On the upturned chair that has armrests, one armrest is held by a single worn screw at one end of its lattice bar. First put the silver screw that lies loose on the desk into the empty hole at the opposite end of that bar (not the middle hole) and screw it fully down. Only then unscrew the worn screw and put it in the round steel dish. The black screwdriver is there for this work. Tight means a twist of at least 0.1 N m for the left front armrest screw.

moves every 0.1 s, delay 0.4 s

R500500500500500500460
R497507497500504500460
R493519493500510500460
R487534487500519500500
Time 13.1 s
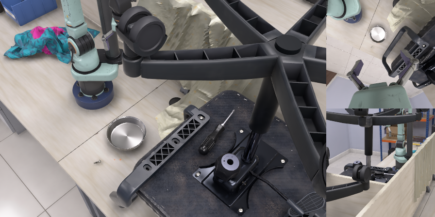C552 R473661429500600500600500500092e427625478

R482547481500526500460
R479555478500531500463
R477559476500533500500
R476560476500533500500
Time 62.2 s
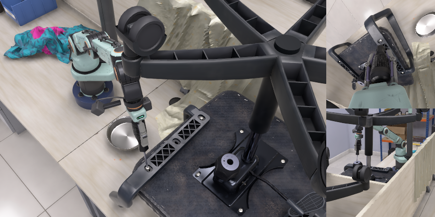C552 R486674364509598483476519595031e455656427

R500503500508578487500e501501499
R500503500508578487500e501501500
R500503500508578487500e501501500
R500503500508579487500e501502499
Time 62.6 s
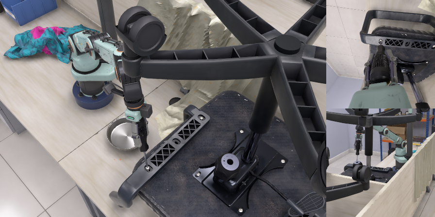C552 R486674364509598482550511586031e456656427

R500503500508579487500e501502499
R500503500508579487500e501501500
R500503500508579487500e501501500
R500503500508579487500e501500500
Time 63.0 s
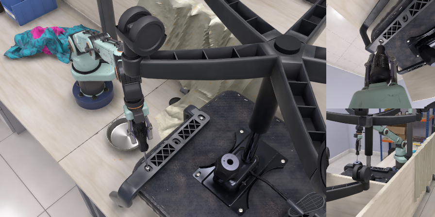C552 R486674364509598483599493508031e456656427

R500503500508579487500e501501500
R500503500508579487500e501501500
R500503500508579487500e501501500
R500503500508579487500e501501500
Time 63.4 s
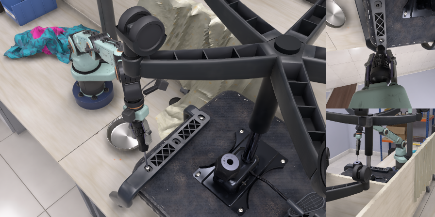C552 R486675364509598483568481429031e456656427

R500503500508579487500e502502500
R500503500507575488500e502503499
R500503500505555491500e502503499
Re502502499
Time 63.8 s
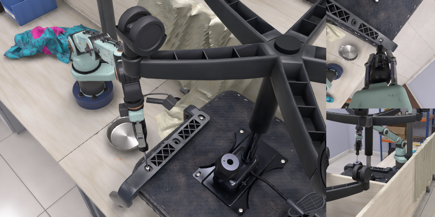C552 R486675364509598483488484402031e456656427

R500503500502514498500
R501503500501505500500
hold
hold
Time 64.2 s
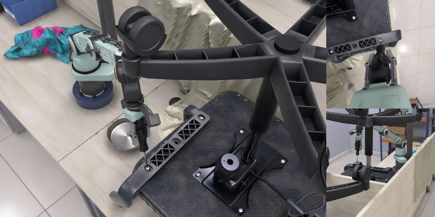C552 R486675364509598483429494430031e456657427

hold
R500499500
R499497501499496501500e498495503
R499496501497476504500e494488506
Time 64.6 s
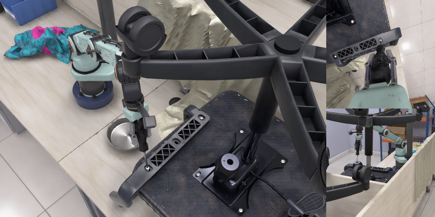C552 R486675364509598483426495433031e456657426

R499496501495453508500
R499498500494435511500
R500499500493427513500
R500500500493424513500
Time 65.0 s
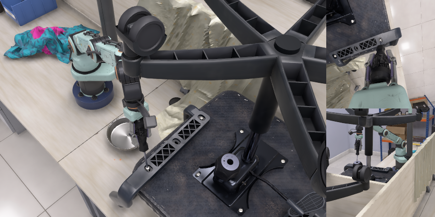C552 R486674364509598482431493428031e456656427

R500499501493423513500
R499499500493423513500
R500499500493423514500e497508492
R499500500493424514500e499506495
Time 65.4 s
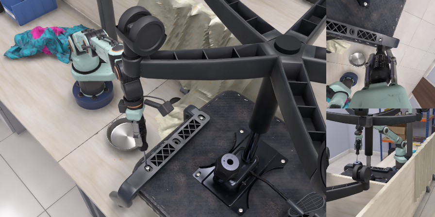C552 R486674364509598482490483402031e454654428

R500500500493423514500e500503498
R500500500493423514500e500501499
R500500500493423514500e500500500
R500500500493423514500e500500500
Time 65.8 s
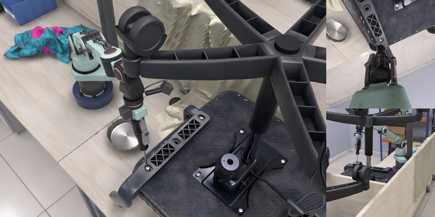C552 R486674364509598482569481431031e451655426

R500500500493423514500e500499500
R500500500493423514500e500500500
R500500500493422514500e500501499
R500500500493422514500e499500500
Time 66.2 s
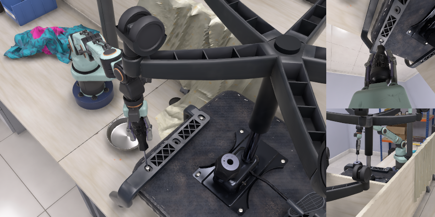C552 R486674364509598482599492509031e452656425

R500500500493422514500e499500500
R500499500493423514500e499500500
R500499500492423514500e500500500
R500499500492423514500e500500500
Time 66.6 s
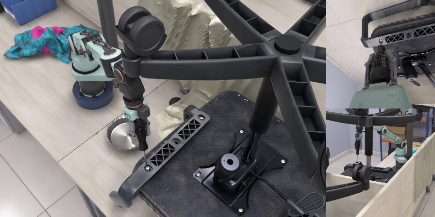C552 R486674364509598482558509581031e452656425

R500500500493422514500e499499500
R500500500493422514500e500500500
R500500500493422514500e500501500
R500500500493422514500e500500500
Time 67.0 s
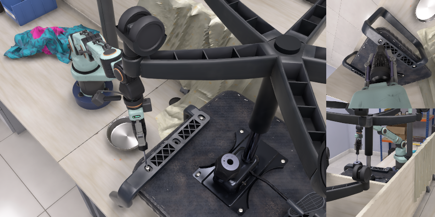C552 R486674364509598482465520591031e451656425

R500500500493426513500
R500500500495446510500
hold
hold
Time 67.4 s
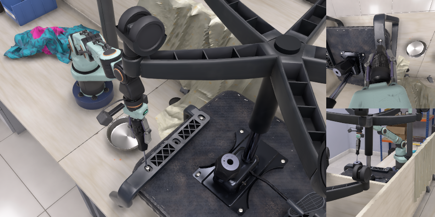C552 R485674364509598482406514530031e452656425

R500499500
R500499500500499500500
hold
hold
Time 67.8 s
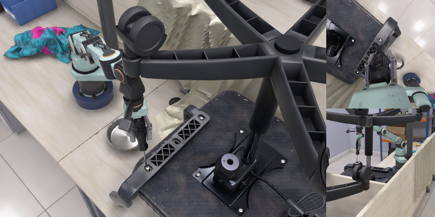C552 R486674364509598482401506485031e452657424

hold
R500503500
R501506500
hold
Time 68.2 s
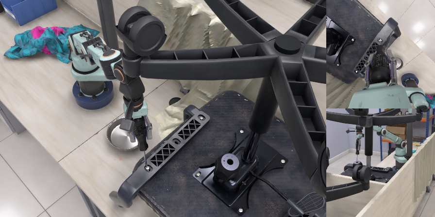C552 R486674364509598482402506483031e452658424

R500503500501504500500
R500503499503523497500
R500503499505547492500
R500503500507565489500
R500503500507574488500
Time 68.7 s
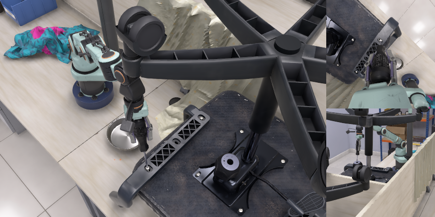C552 R486675364510598482402507483031e451656424

R500503500508577487500
R500503500508578487500
R500503500508579487500e513507501
R501503500508579487500e515513497
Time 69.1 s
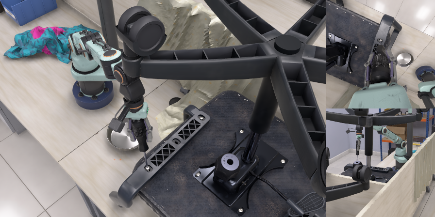C552 R486675364510598483406515531031e451653427

R501503500508579487500e511512496
R501503500508578487500e507508497
R501503500508578487500e503505498
R500503500508579487500e502503499
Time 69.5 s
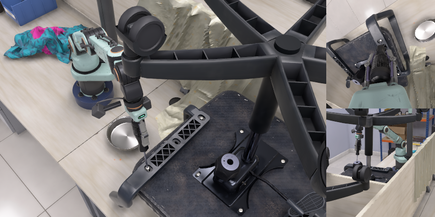C552 R486675364510598482465520592031e454654428

R501503500508579486500e502503499
R500503500508579486500e501501500
R501503500508578486500e501501500
R501503500508578486500e501501500
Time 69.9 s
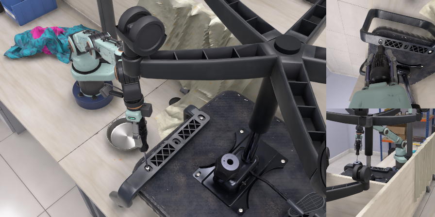C552 R486675364509598482549511586031e456656427

R501503500508579487500e501502499
R501503500508579487500e501502499
R501503500508579486500e501502499
R501503500508578486500e500500500
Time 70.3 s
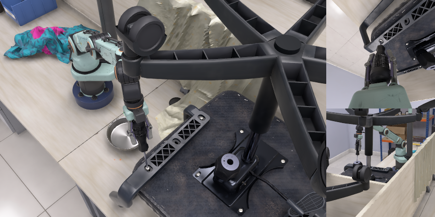C552 R486675364509598482596496529031e456656427

R501503500508578486500e501500500
R501503500508579487500e501501500
R501503500508579487500e501501499
R501503500508579487500e501502499
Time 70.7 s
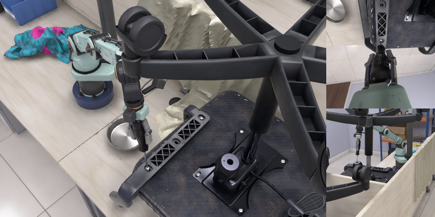C552 R486675364509598482576482437031e456656427

R501503500508578487500e501502499
R501503500507575487500e501501500
R500503500505555491500e501501500
R500503500503532495500e501500500
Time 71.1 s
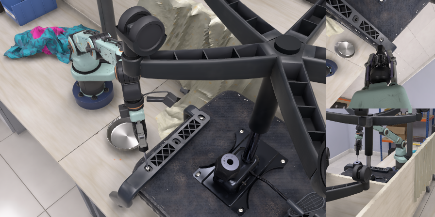C552 R486675364509598483499483402031e456656427

Re500501500
hold
hold
hold
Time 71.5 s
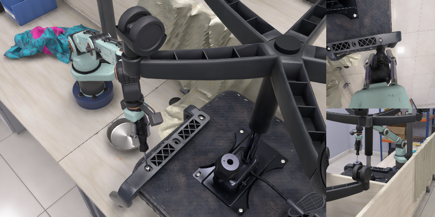C552 R486675364509598482431494428031e456656427

R500499500500500500500
R500496500499495501500
R500496501497476504500
R500497501495453509500
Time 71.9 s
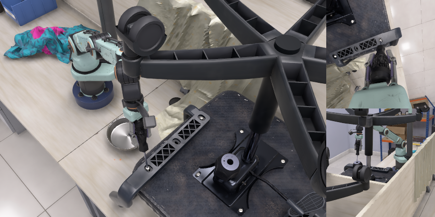C552 R486675364509598482426495432031e456656427

R500498501494435512500
R500499500493427513500
R500499500493424513500
R500499500493423513500
